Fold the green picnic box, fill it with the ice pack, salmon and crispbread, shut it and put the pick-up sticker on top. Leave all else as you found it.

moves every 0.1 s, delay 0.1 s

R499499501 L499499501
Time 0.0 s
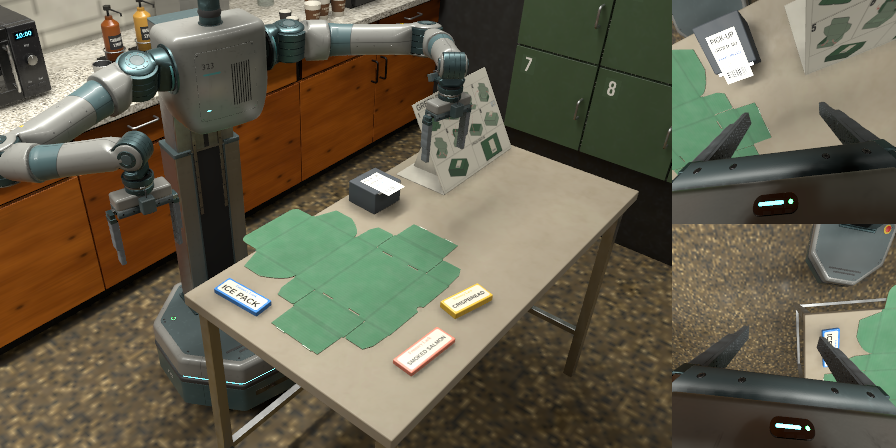C535 R393745570500600500582500558128e312694590 L580740682500600500582500558128e572684766

R499502501 L499502501
R499509501e502510499 L499509501e500510498
R500518501e502519499 L499518501e500519498
R500525501e502525499 L500525501e500525498
R500525500e502526499 L500525500e500525498
R499520500e502523499 L500520500e501523498
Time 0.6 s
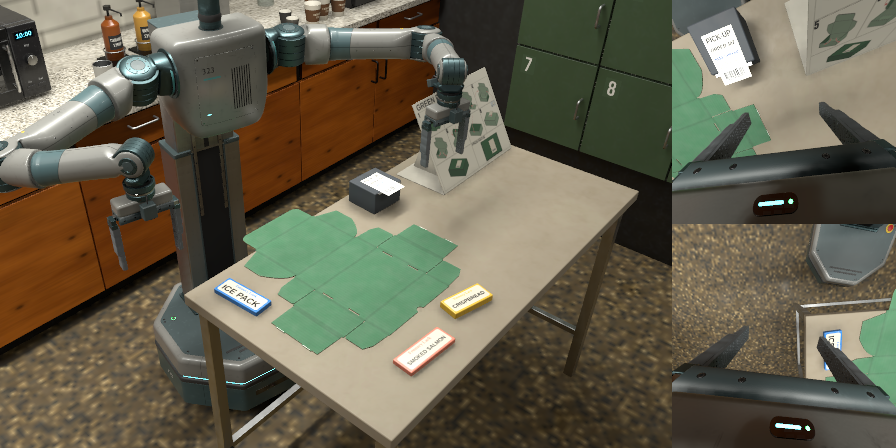C535 R393750570500600500582500558128e312699590 L580746682500600500582500558128e572689766

R499511501e501517499 L499510501
Re501508499
hold
hold
hold
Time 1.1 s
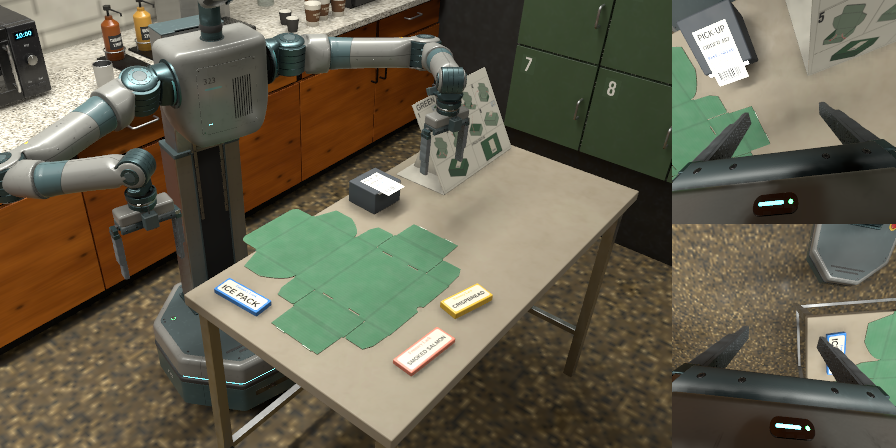C535 R393755570500600500582500558128e312705590 L580751682500600500582500558128e572695766

hold
B501500502
B509498511
B522496528
B535494544
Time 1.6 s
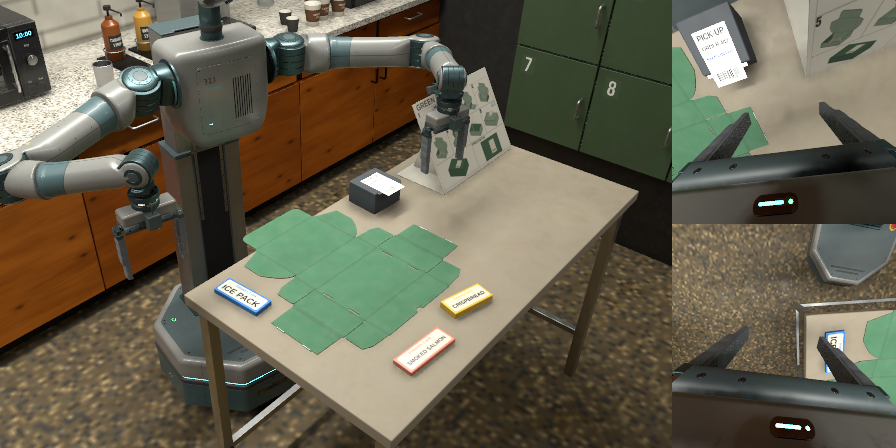C535 R399755567500600500580500561128e319705583 L583750686500600500579500561128e572695768

B542494552
B543494552
B536494544
B523496529
hold
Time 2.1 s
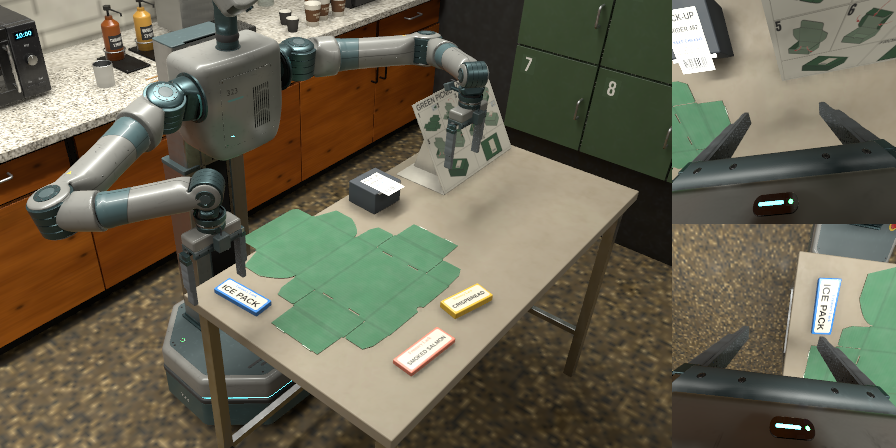C535 R436756550499600501569500572128e349705556 L598752696499600500569500573128e573695777

hold
hold
hold
hold
hold
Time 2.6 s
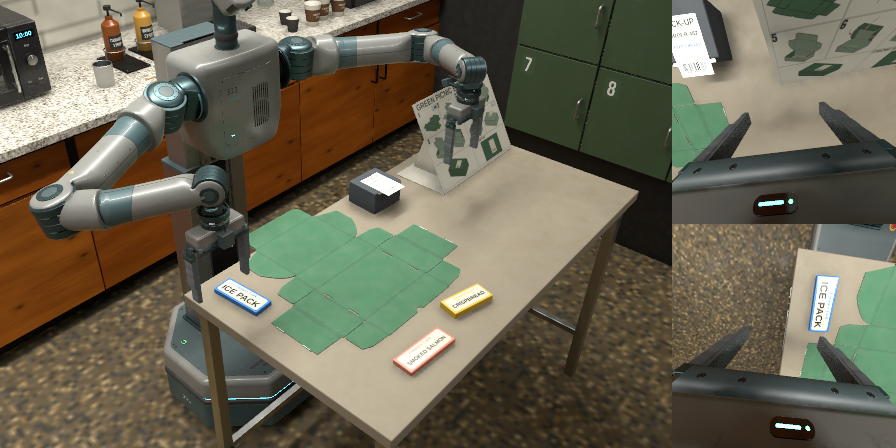C535 R436755551500600500568500573128e353705553 L597751698500600500568500573128e572695779

hold
hold
hold
hold
hold
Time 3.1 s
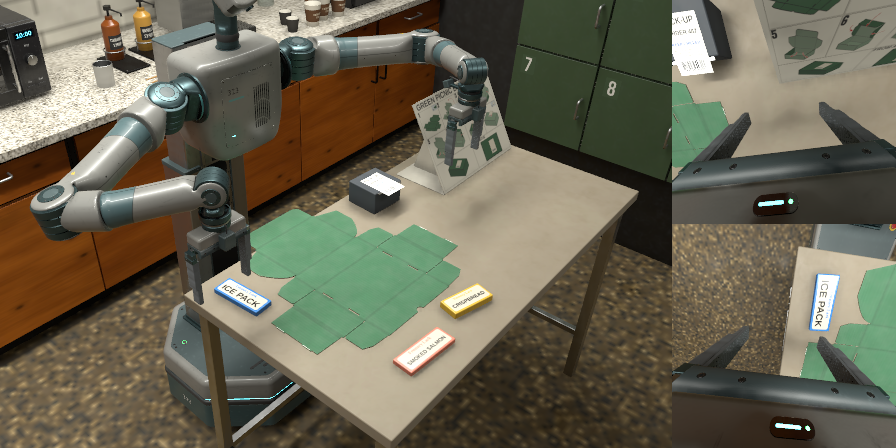C535 R437755550500600500568500573128e353705553 L598751698500600500568500573128e573695779

R523500515509503494495
R547500530517505488490
R565497542524508483500
R570492544526509482495
R570485543528511483500
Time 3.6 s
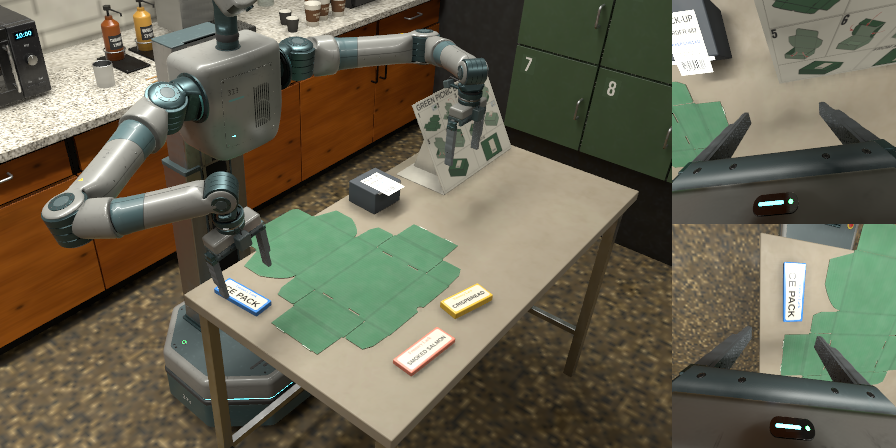C535 R455755561517596523571473564113e361710551 L598751698500600500568500573128e573695778

R570478541529512484495
R569472538529514485500e532520498
R569467534530515486495e532520499
R568462528530516487500
R568458523531517488495
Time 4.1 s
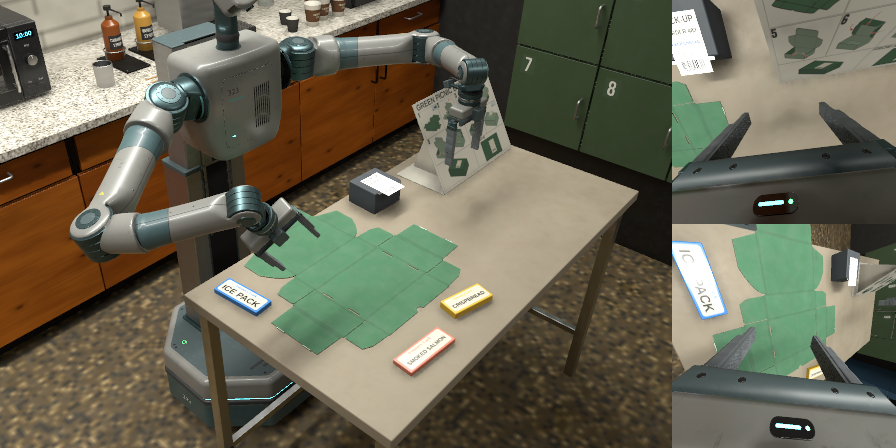C535 R486744577543573553571436529103e375719550 L598751698500600500568500573128e573695779

R567455517531518489500
R566454511531518490495
R564453504532518492500
R563452497532519493494
R561454490532520495500
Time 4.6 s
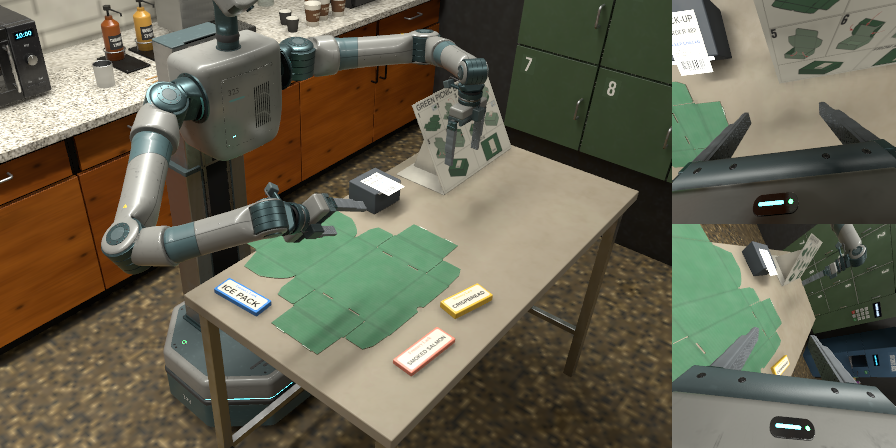C535 R512726581565541565564425483087e387726552 L598751698500600500568500573128e573695779

R560456484532520496495
R557459477532520497500e532511507
R555463472532520498495
R553468467531521499500
R551473463531521500495
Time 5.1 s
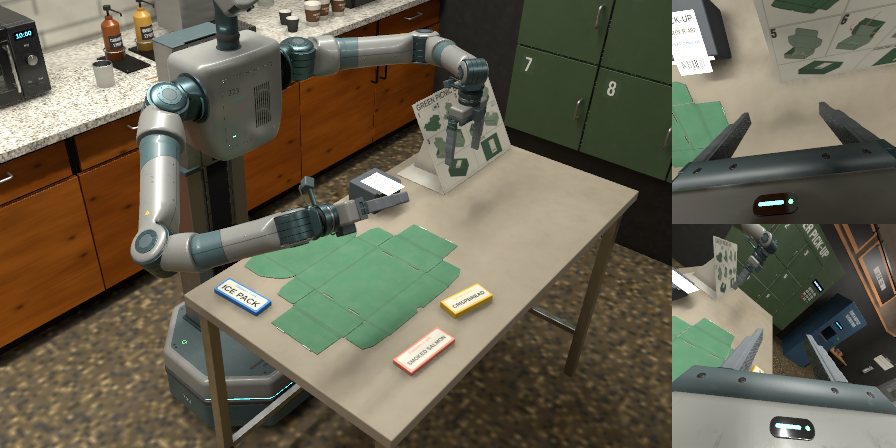C535 R540707571585506552547446430077e404732555 L598751698500600500568500573128e573695779

R549478459531521501500
R547483456531521502495
R544489453531521503500
R541496452531521503495
R537502451531521504500
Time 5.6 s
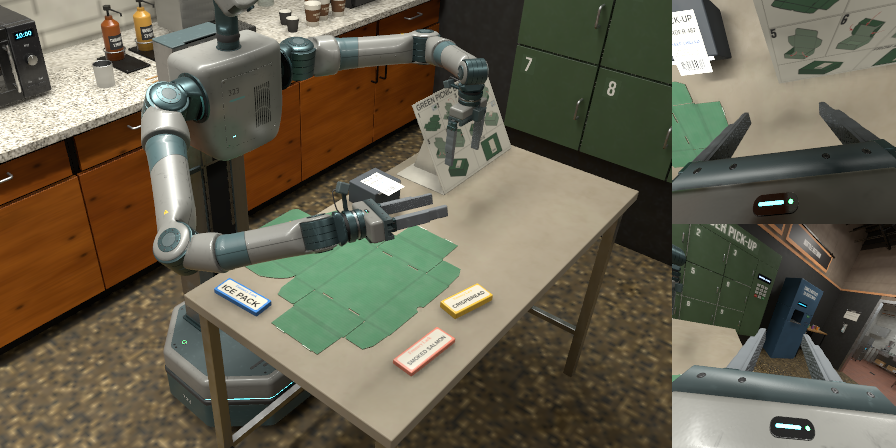C535 R559701554596492527525483405062e414731556 L598751698500600500568500573128e573695779

R534509452530521505495 L497499497500501500493
R529513455528520506500 L492504482498508500500
R524516459526518506500 L486509463497515500500
R520520461525517506495 L481514449496521500492
R517525461525518507500e522437497 L477515442496523500500
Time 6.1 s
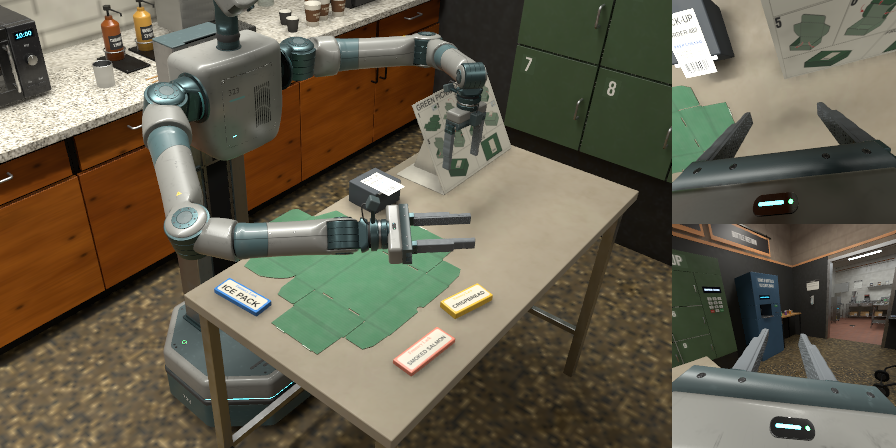C535 R573706535600494496497526404052e421718554 L596753691500600498576502565113e574696776

R515530462526519508495 L473516441495524500493
R512535464527520510500 L469516439494526500500
R509541466528521511495 L464517438494527500493
R506545471528521511500 L460517437494528501500
R503548476528521512495 L458516438494528501492e504514450
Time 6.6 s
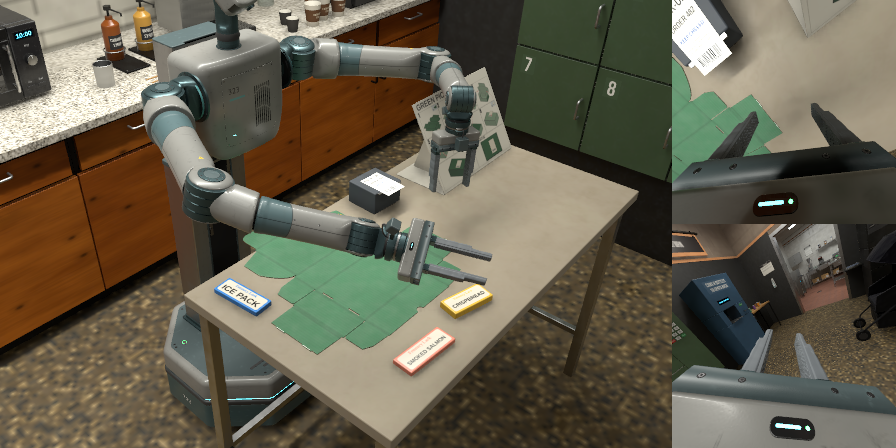C535 R580723519593515467465562430042e436690556 L581762662497600491596506528099e578703753

R499549483528521512500 L456515442494527500500e502513452
R496546490526520512494 L456513447494525500493e500512455
R494538496521517510500 L462510458494520500500
R494530501516513509500 L469508468495516500500
R493525503514510508500 L474507476496513500500
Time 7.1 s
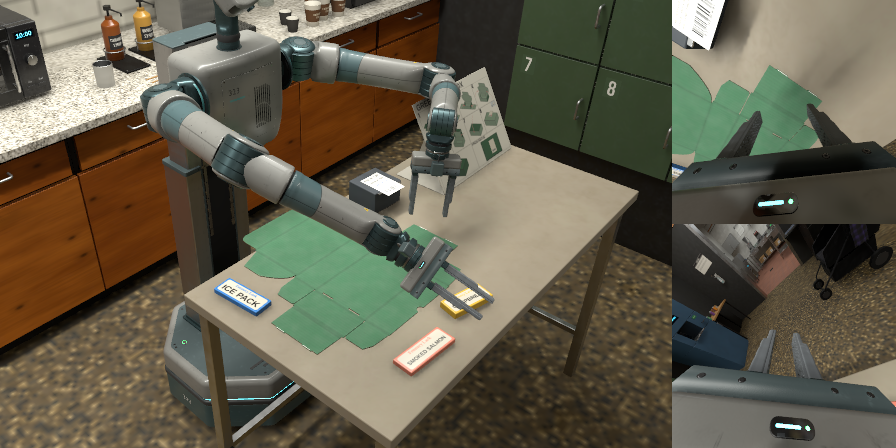C535 R580741514580540455442574464031e450678564 L566767642492599485600507495084e579707737

R493522503513509507500e531486528 L475505478497512500500
R492522504512510506495e525495522 L475505478497512500493
R491523506512510507500e520502517 L474505477497513500500
R490525509513510507500e514507512 L472506477496513500500
R489526512513510508500e512514507 L470506477496513500500
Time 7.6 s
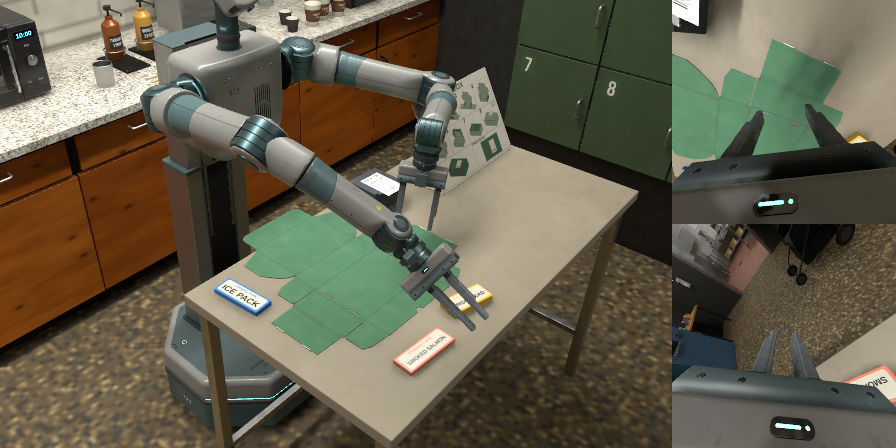C535 R578751515568556453432572487026e460673573 L555770632489598483597507476077e577710728

R486528516515511509494e504520501 L467507476496515500492
R482534524519514511500e503530497 L456508469495519500500
R477539532523517514495e503537498 L446510464494523500493
R472540540526519517500e508539503 L437511461493526500500
R469536547527520518494e514535509 L439510465493525500500
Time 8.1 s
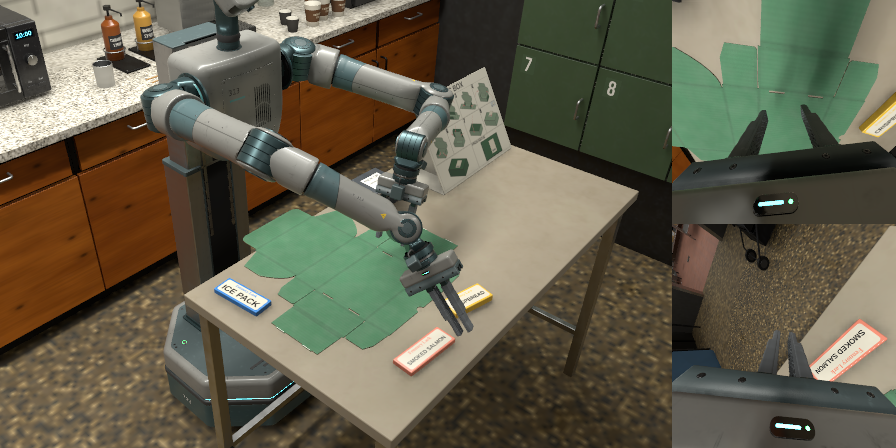C535 R572765524549577459422560520015e462680574 L537774619484597480587504450062e574714716

R468530554526520519500e519526517 L452507475494519500500
R468523560525519520500e521521522 L469504486496512500500
R468515565525518520500e525516524 L485500494
R469509565523516520492e524514526 L494499499499502500497
R474503556519513517500 L498499500499501500497
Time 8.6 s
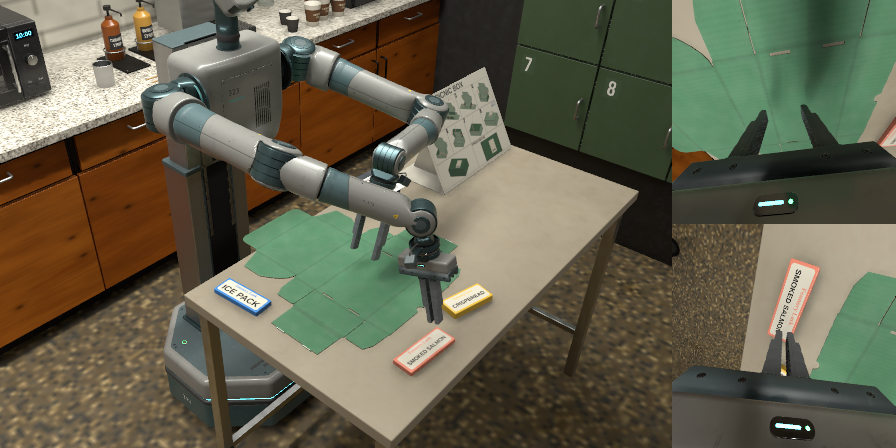C535 R558777550512599488423517561000e469689580 L521777610479595478573500432059e569718703

R480499542514509513500
R487497524508505508500
R493498511
hold
hold
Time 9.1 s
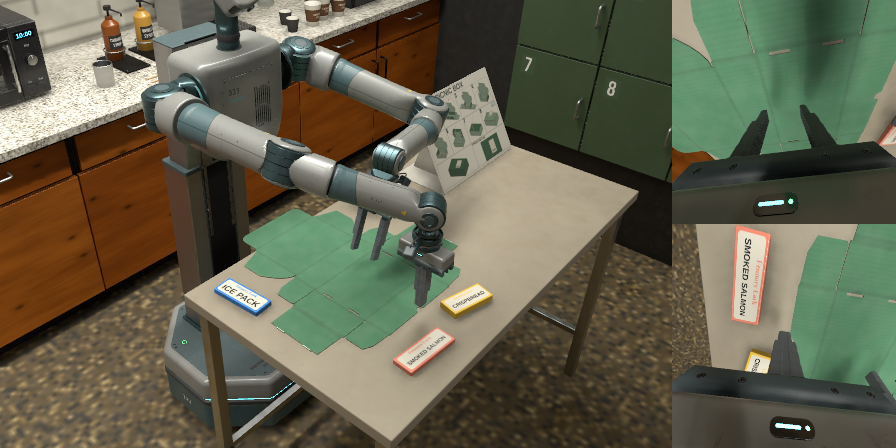C535 R554777561500600500427500568000e472691584 L521777610479595477573500431059e569719703

hold
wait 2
R496498501 L499498501
hold
R496498501 L498498501
hold
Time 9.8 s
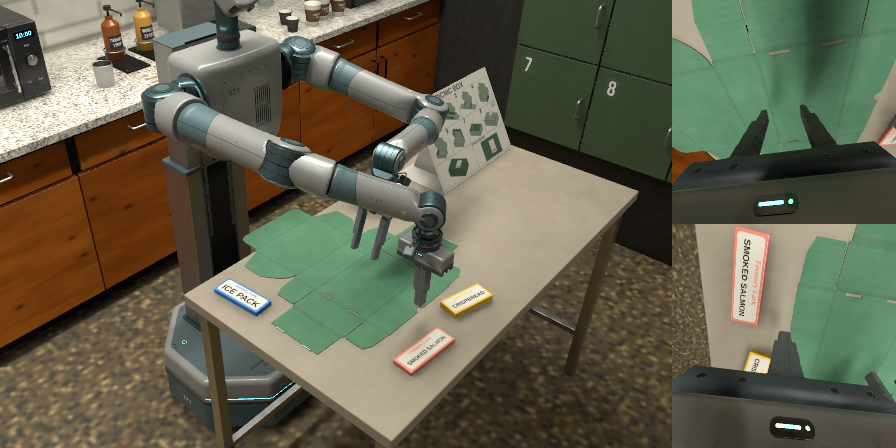C535 R553777561500600500427500568000e472691583 L521777611479595477573500431059e569719704

hold
hold
R498518501 L495517494
R499535500 L492533489
R498542501 L492537490
R498532500 L496527494
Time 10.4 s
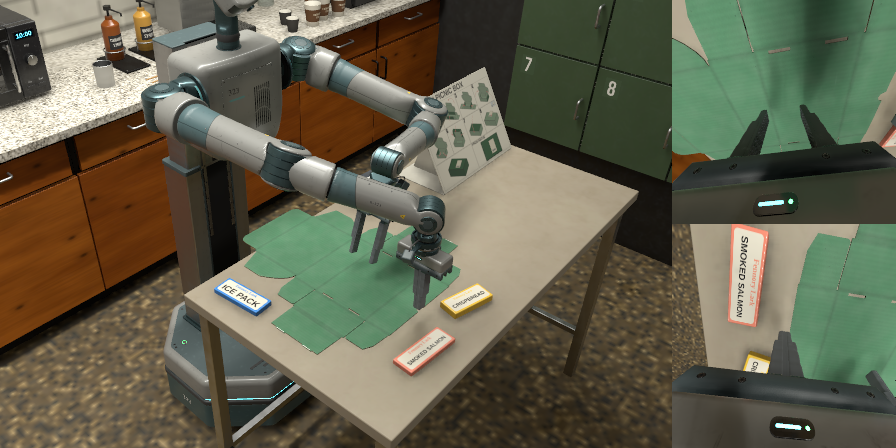C535 R553782561500600500427500568000e473695584 L520781609479595477573500431059e568721702

R497517501 L498517499
L498512500
L498511501
hold
hold
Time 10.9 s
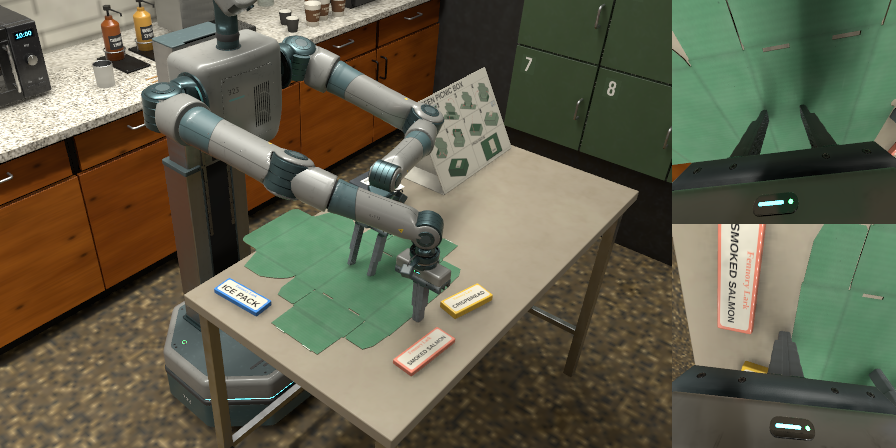C535 R553790561500600500427500568000e474701586 L519788607479595477573500431059e566725701

R496502503 L498510500
R494502505 L498509500
R492501507
R491500508e495493493
R492497506
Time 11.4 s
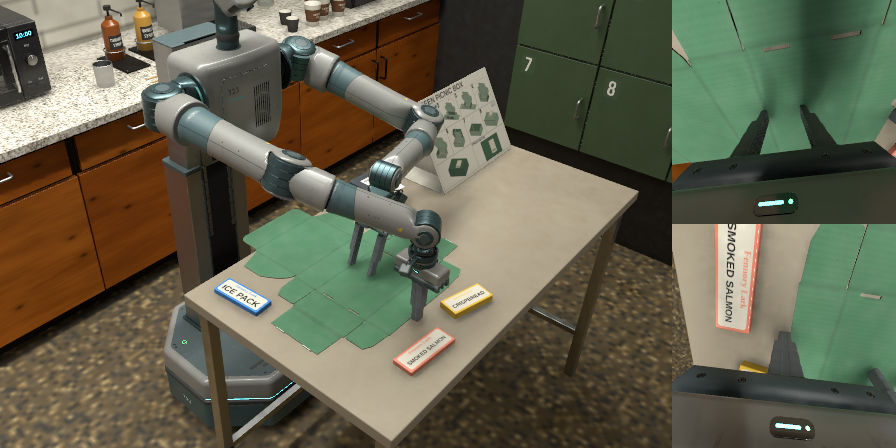C535 R552789562501600500427501568000e473700584 L519788607479595477573500431059e566725701

R493493506
R492486508501500501500 L499509500
R491479509 L499509500500499500500
R487474513
R484472516 L499509499500499500503
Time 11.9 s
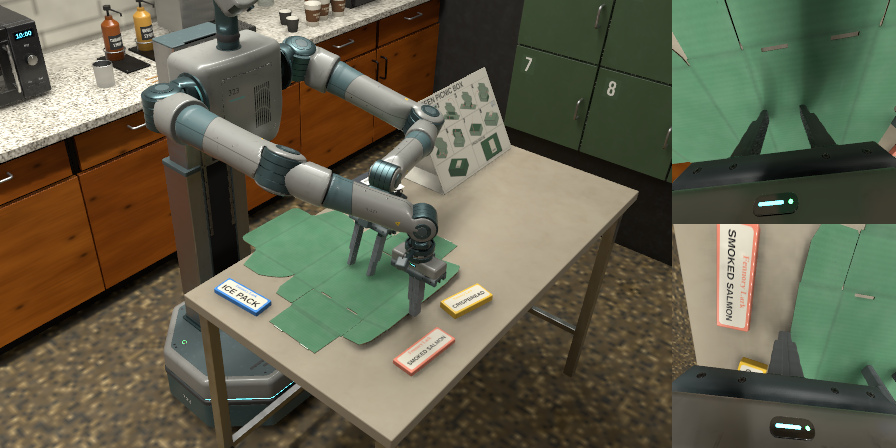C535 R550784563501600498427502568000e468692579 L519788608479595478573500431058e566725701

R482475519 L499509499500499500503
R482481519e489480490
R483487519e492484493
R485491517
R495489508
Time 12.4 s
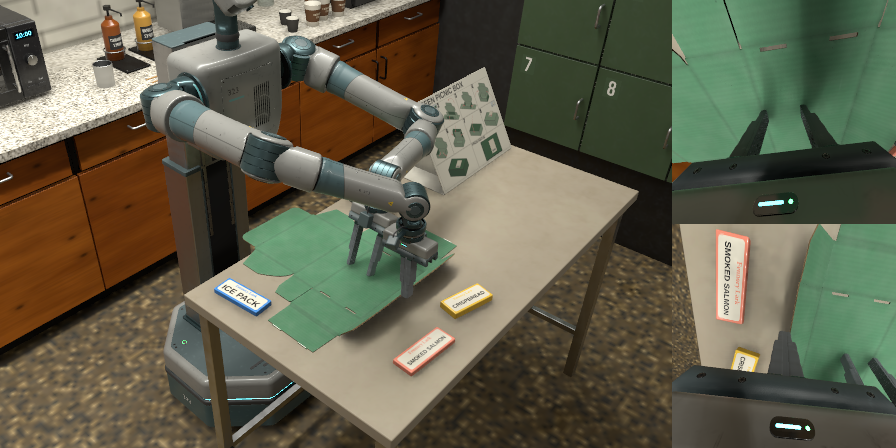C535 R545774568502600498427503568000e462681574 L519788608479595478573500431060e566725701

R507490497
R519501486
R525516478
R522532478
R516541483
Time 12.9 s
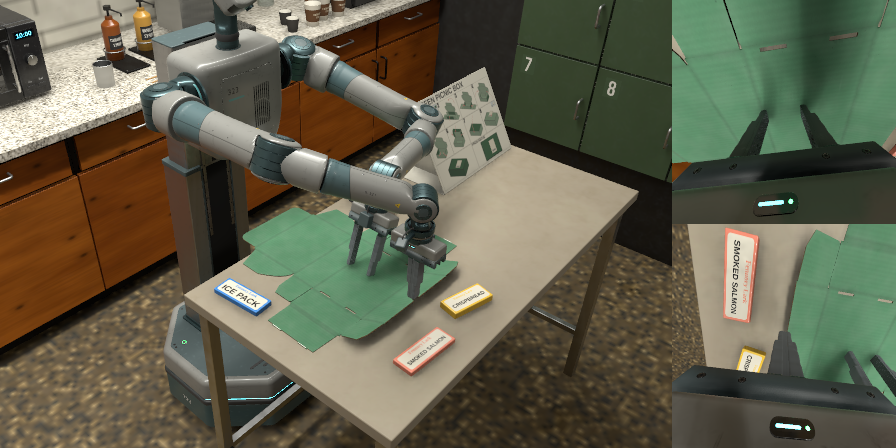C535 R552777563500600501427499568000e471690582 L519788608479595478573500431060e566725701

R509538490
R503529496
R498516501
R492507506
R487500509e487485480
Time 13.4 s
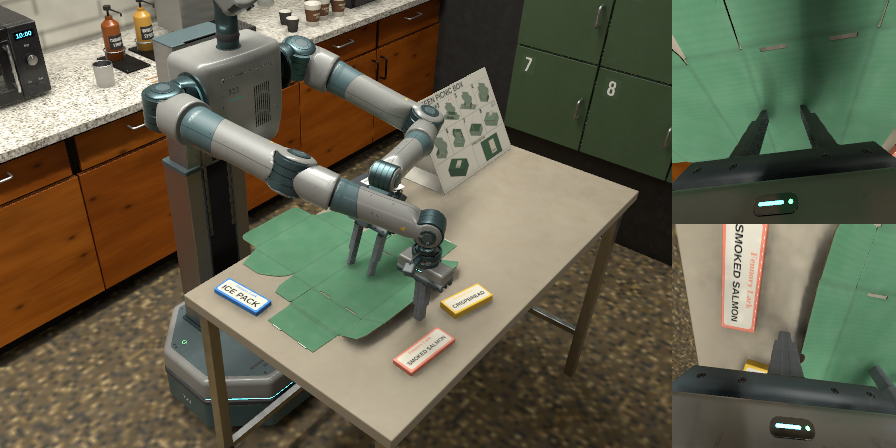C535 R553789561500600500427500568000e474700587 L519788608479595477573500431060e566725701

R485493511
R484485512
R484478513501500499500
R481474516503500498500
R475474521506500496500
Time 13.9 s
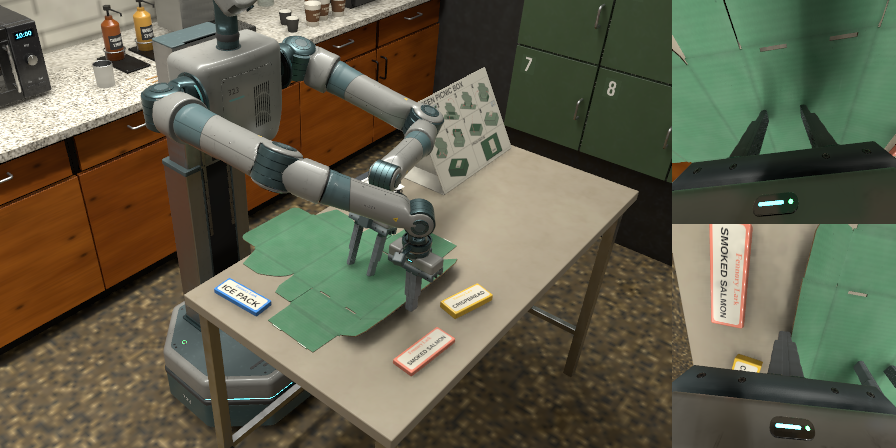C535 R548783565501600500427501568000e468691578 L519788608479595477573500431060e566725701

R469477526509500494500e457475465
R465482530511500492500e453480464
R463493531512499491500e452489466
R463504530512499491500
R468513526510499493500
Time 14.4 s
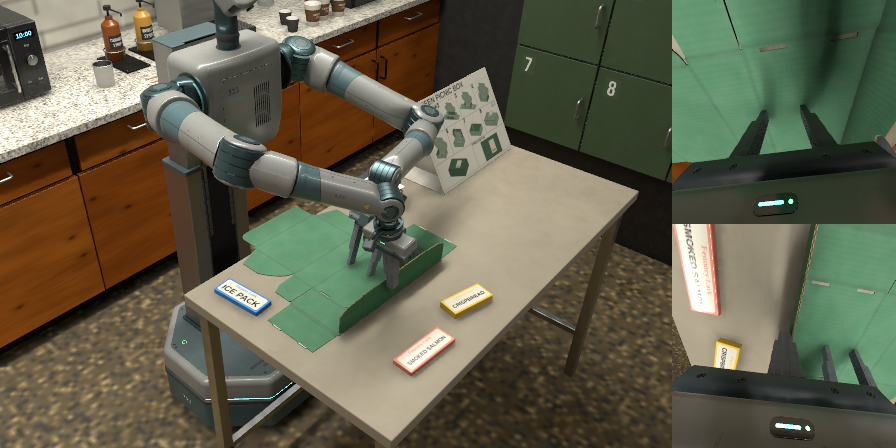C535 R535775578515598514427501568000e445679561 L519788608479595477573500431060e566725701

R474519521
R484517513503500499500
R491511507
hold
hold
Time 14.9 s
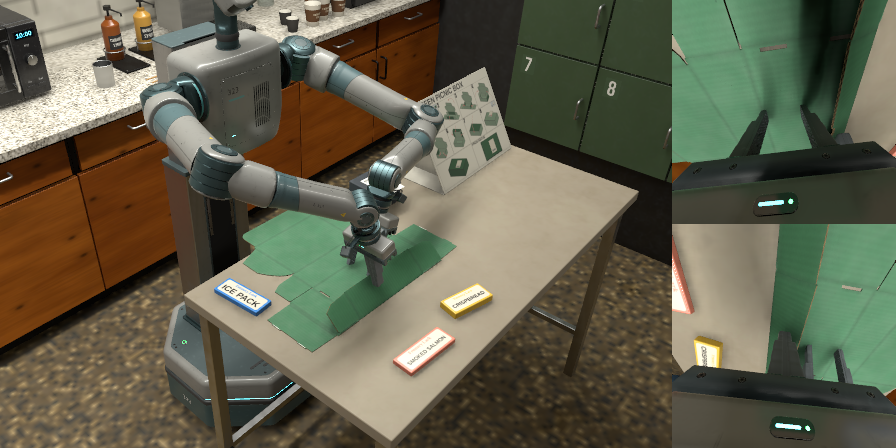C535 R529780583520596518427502569000e438682557 L519788607479595478573500431060e566725701

hold
hold
hold
hold
hold
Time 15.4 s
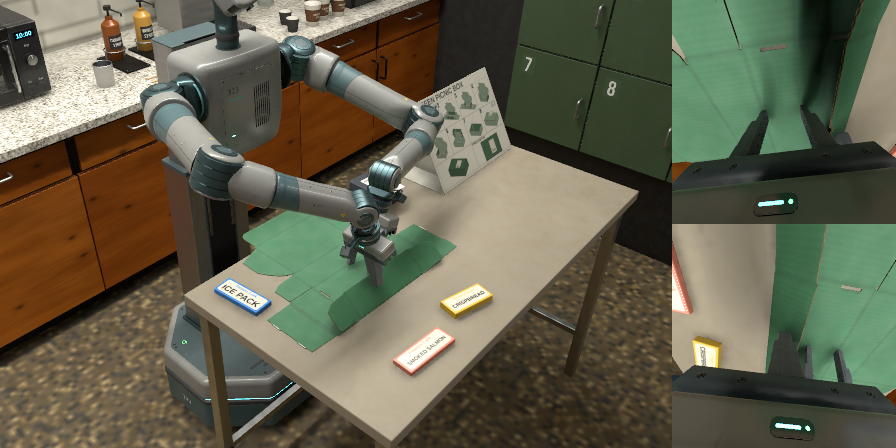C535 R529780583519596518427502569000e438682557 L519788607479595478573500431060e566725701

hold
hold
hold
R504488494500501503500
R512472486498502504500
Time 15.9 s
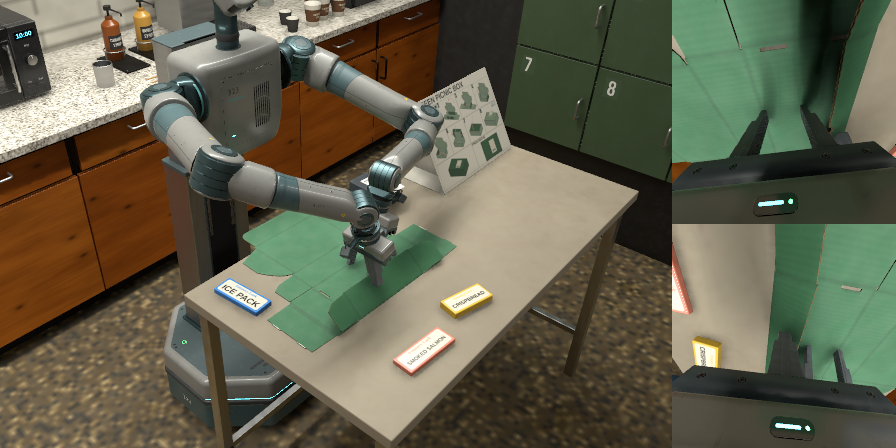C535 R529779583519597518427501569000e439682558 L519788607479595478573500431060e566725701

R520459476496502506500e523482515
R520458469493501508524e528478520 L500506500
R500469460490500510500e520478515 L500494500
R474483452487500513540e503481506 L502479501500500500497
R453492447485500514522e493482499 L513464508503501497500
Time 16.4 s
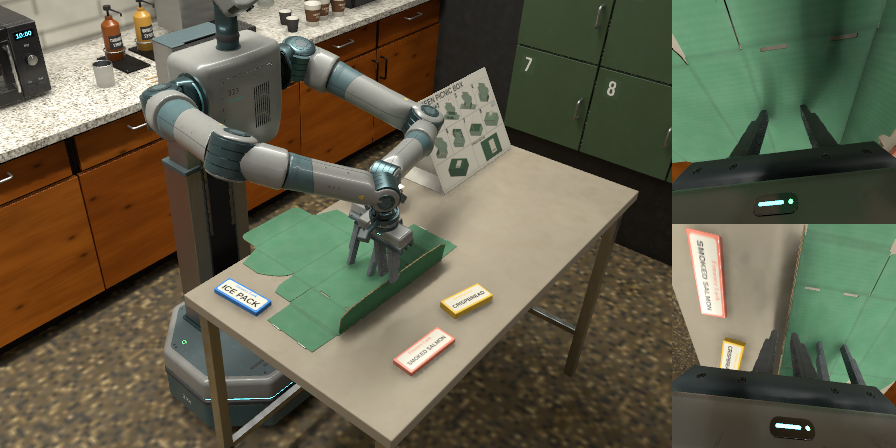C535 R532766569507600507428500570042e445673563 L519786607479595478573500431061e566724701

R445495446484500514523e488485496 L526454516505502494500
R446499448485500514500e491489497 L543457518508502492510
R451506453486500513500e493499496 L556463514510501491505
R465522469490500510500e499514496 L564468509510500491500
R479536486e502524496 L567471506511500490500
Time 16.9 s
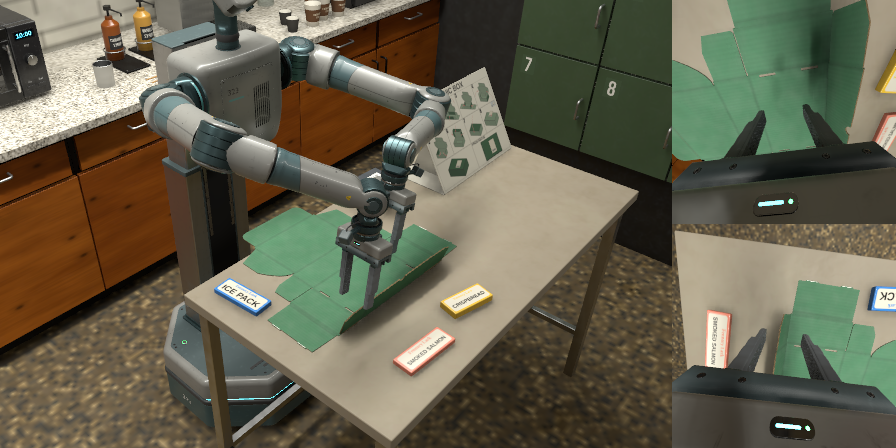C535 R512766549489599488428500570065e440668561 L535770612488598487571500430066e570712702

R486539502 L569479504513500488500
R487530510e498521495 L570488502515500486500
R490516509e498515496 L570498501516500484500
L565506500515500484500
L546522501511500487500
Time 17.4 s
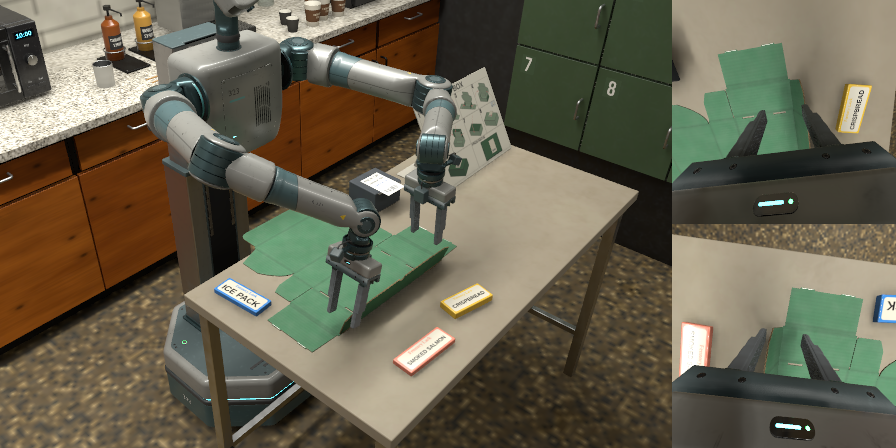C535 R506779549486598485428500570065e438675558 L568765613508599509571501430066e568698692

L523536504e491514483
L502540508e497518497
L492533512
R499499502 L491519510500500499500
hold
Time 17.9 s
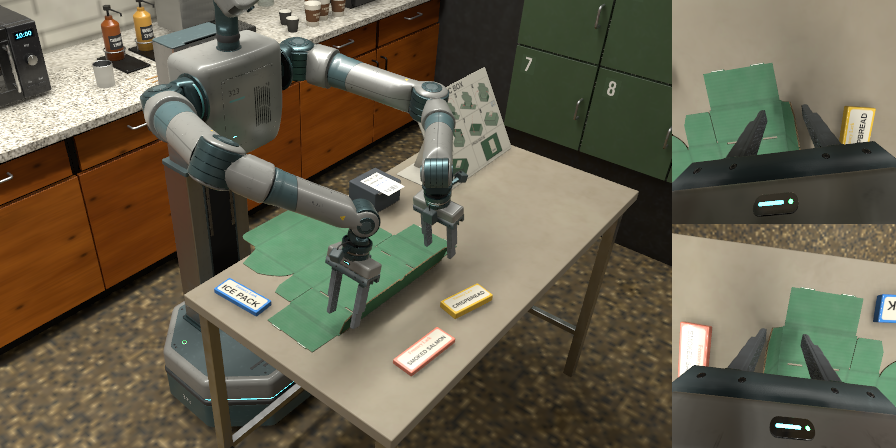C535 R506779549486598485428500570065e438676558 L572778615514598515572500430066e566702690

hold
hold
R500500501500500500460 L499500501500500500460
R500499501500500500460 L499500501500500500460
R499499501500500500460 L499500501500500500460
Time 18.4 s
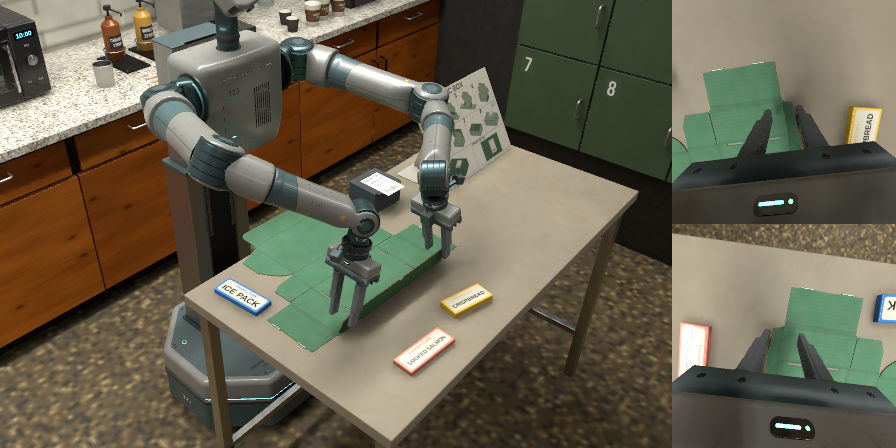C535 R506779549486598485428500570036e438676558 L571779616515598515572500430030e567704691

R499499501500500500476 L499500501500500500474
hold
hold
R499500501
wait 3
R496500505500510500500 L495498504500491500500
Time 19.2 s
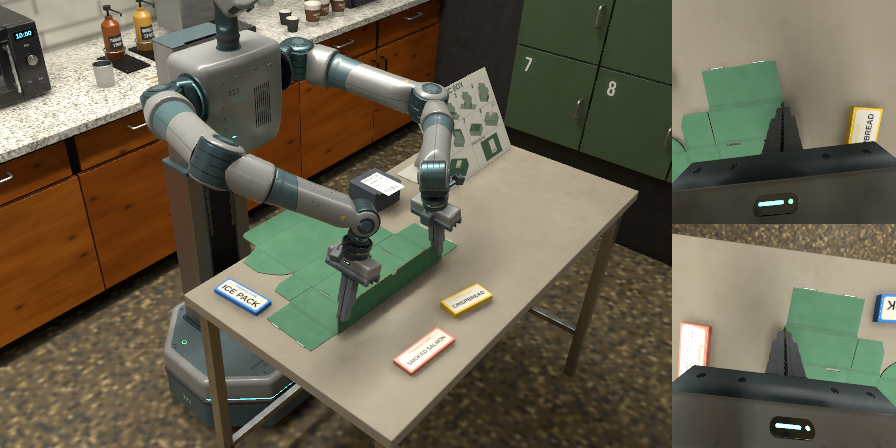C535 R506779549485598485428500570002e438676558 L571779616514598515572500430002e567704691

R492499509500520500500 L491498508500480500500
R490499515500532500500 L485498510500469500500
R489499519499538500500e504500502 L481499510500462500500
R491499521499542500500e506499503 L478499508500458500500
R493499523499543500500e506499503 L477499506500457500500
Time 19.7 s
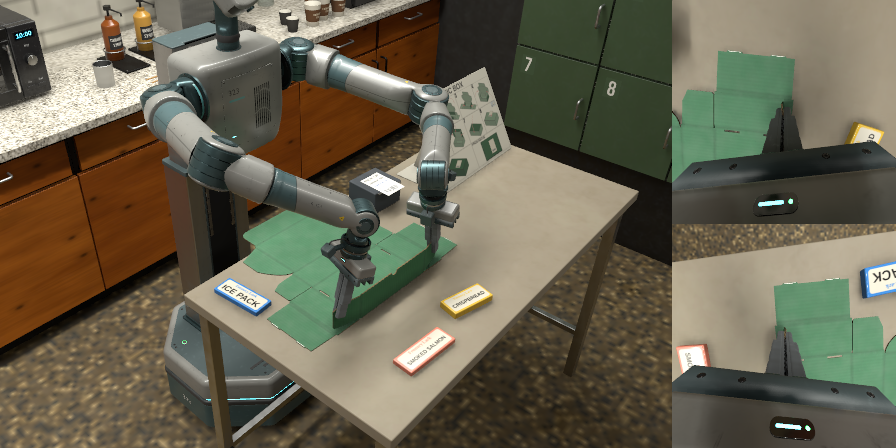C535 R503779553482598491453500588002e438676558 L568779619510598518589500455002e567705691

R496499523500544500500e505502502 L476498503500456501500
R499499523500544500500e505502502 L476498500500456501500
R502499523499544500500e504502502 L476498497500456501500
R504500523499544500500e504502502 L476499495500457501500
R507500522499544500500e506500503 L477499493500457501500
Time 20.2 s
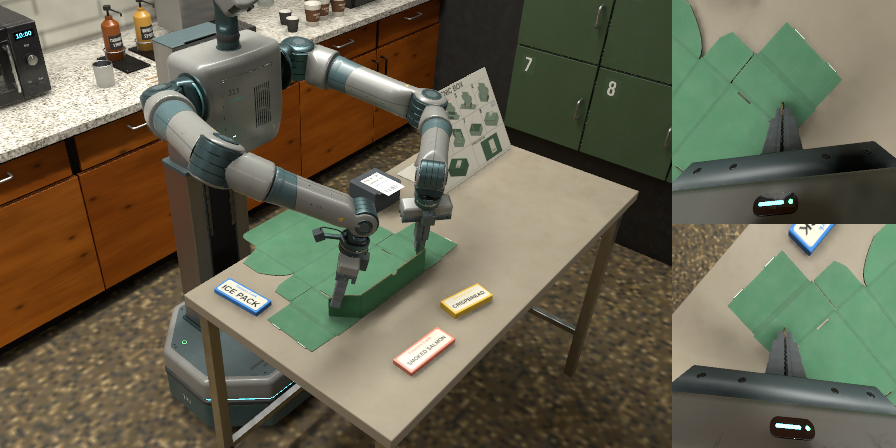C535 R502779564480598506523499597002e439675558 L557779619496598520597499526002e566710691

R510500521499544500500e505503502 L479498490500457502500
R513500519499544500500e501510499 L481498487500456502500
R515500517499544500500 L483499485500456502500
R516500514498543500500 L485498483500456502500
R518500512498543500500 L487498482500456502500e497505497
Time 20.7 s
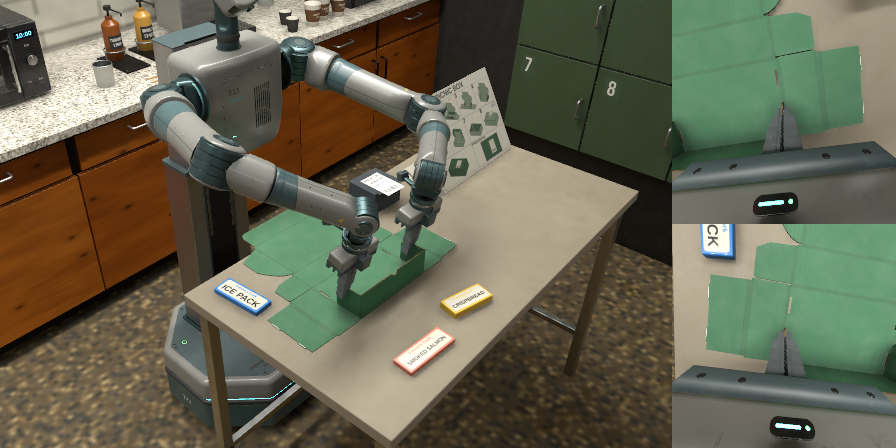C535 R507779572486598517573499568002e438676558 L550779615486598514567499575002e565713691

R519501509498544500500 L490498481500456501500
R520501507498544500500 L493497480500456501500
R520501503498544500500e507496504 L497497479499456501500
R520501499498544500500e507499503 L500498478499456502500
R520502497498542501500e504503502 L503498480499458501500
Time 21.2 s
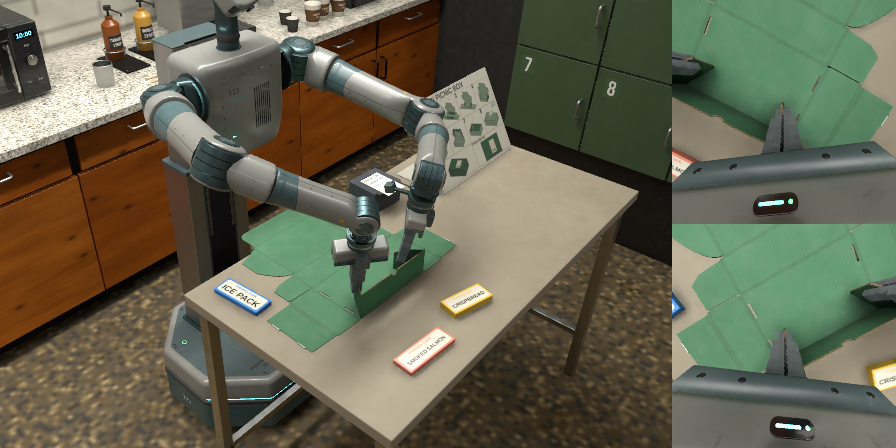C535 R516778576498597523599499510002e439676558 L546779606481598502508499600002e564715690

R518502495498540501500 L505497481499460501500
R515502494498535501500 L506497484499465501500
R511502493498530501500 L506497487499470501500
R506502496498520500500 L506496492499479500500
hold
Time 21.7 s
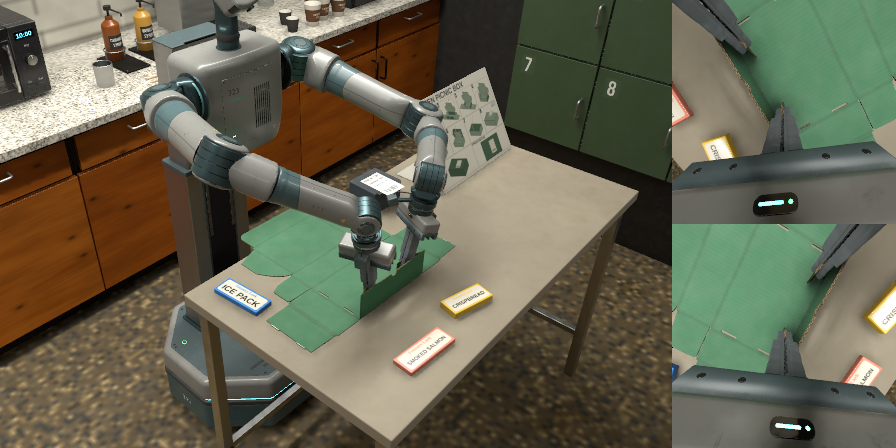C535 R524778574509597520590501456002e440675559 L547780598482598492455499590002e563717689

R499502499
hold
L501497500
R497502500498500501500 L500497501499498501500
R491502503498486501500 L498497508499512501500
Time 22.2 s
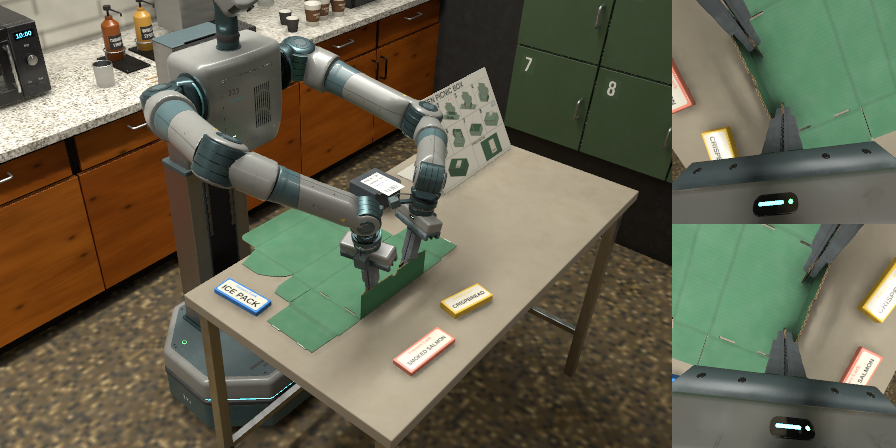C535 R525778574511597519587500450002e440675559 L548779597483598490449500586002e563717689

R483502505498470501500 L495497516499529501500
R477502504498457501500e501511499 L495497523499543501500
R474502501498451501500e501512499 L497498527500549501500
R474502497499450501500e502510500 L501497528500550501500
R475502494499450501500e503511500 L505497528501550501500
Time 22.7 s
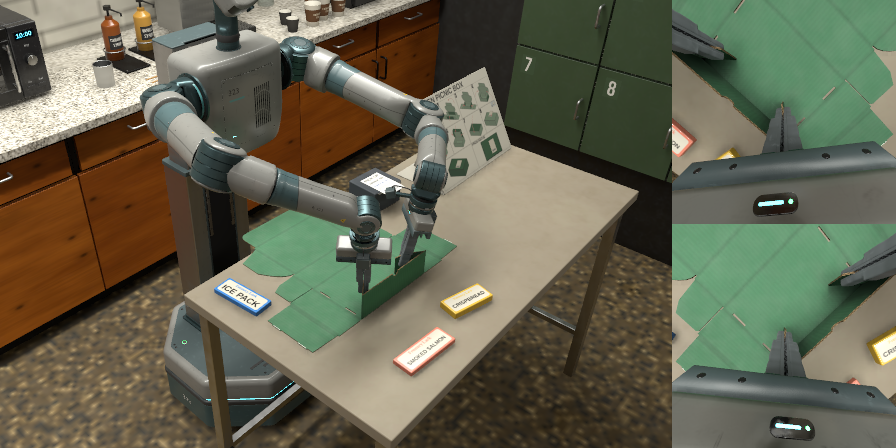C535 R518778576501598522600499497002e439677558 L546779604481598499495500600002e564716690

R476502490499451501500e504509501 L508497526501549501500
R477501487498451500500e503509500 L510498524500546501500
R479501484498452500500e504506501 L511498522500543502500
R482501483498456500500e504506501 L511498519500538502500
R488500488498469500500e505502502 L508498513500526501500
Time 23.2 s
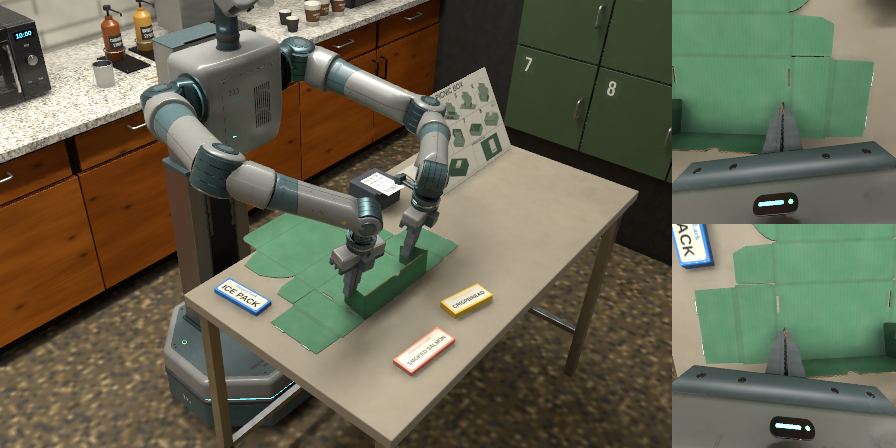C535 R510779571487598517577499564002e439680558 L550779613484598512560500580002e565713691

R493500493498484500540e505502502 L503498507500513501540
R497500497498494500540 L500498503500504501540
R498500499499498500540 L499499501500500501534
R499499500499499500516
hold
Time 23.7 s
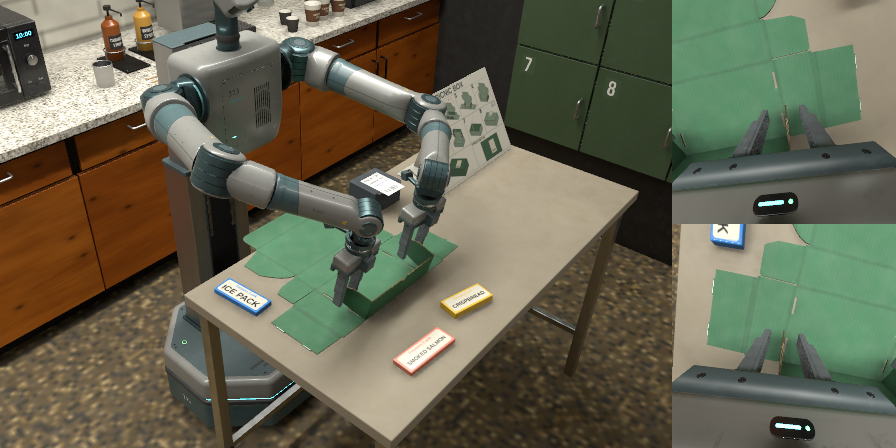C535 R507779569484598513562500578057e439680558 L552779616486598515573500569056e565712691

hold
R497499502500499499503 L497499504500501500503
R483499509498495496500 L488499517497505498500
R467499517496489492500 L478499532493509496500e516502536
R458498519497476490500 L476499540490522495500
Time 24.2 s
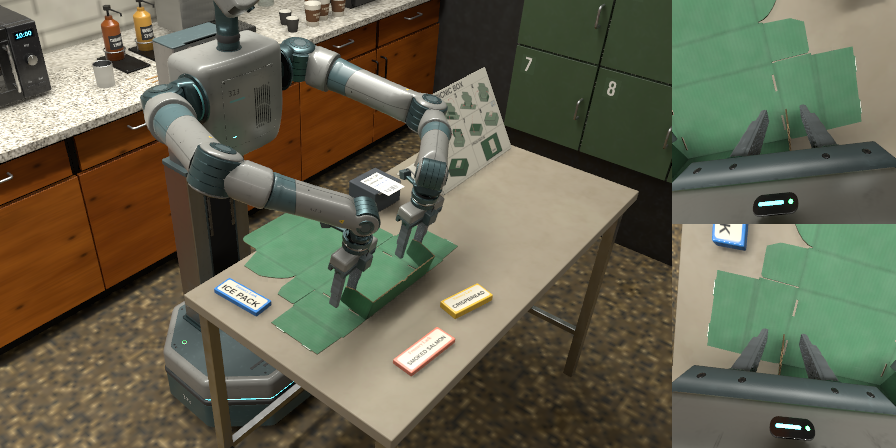C535 R503779571487599510558500581060e433678555 L549779620488599512576501565059e568713696

R459498515498461490500 L481498541491536497500
R465499506500450493500e466500488 L489500536493548499500
R471501500500445495500e472501491 L496501530495555500500
R474502497500443496500e473501492 L499502527495557500500
R474501498500442496500e473500493 L500501526495558500500
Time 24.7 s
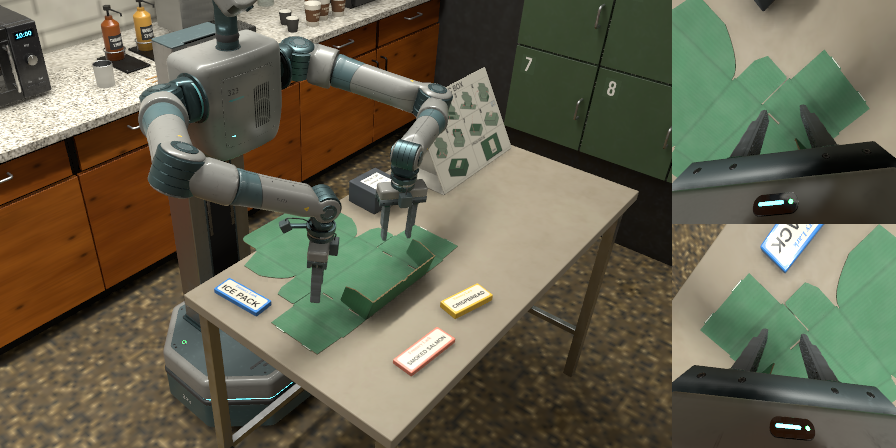C535 R488779574495600502492497600060e417676550 L545779635497600505600503504059e574712712

R474500498500442496500e472503493 L499500527495558499500
R474500498500442496500e469503493 L499500527496558499500
R477501499500444497500e475503495 L500501525497557499500
R481503499500445499500e484502497 L502502523499555500500
R486503500500447501500e491502498 L503503522501554501500
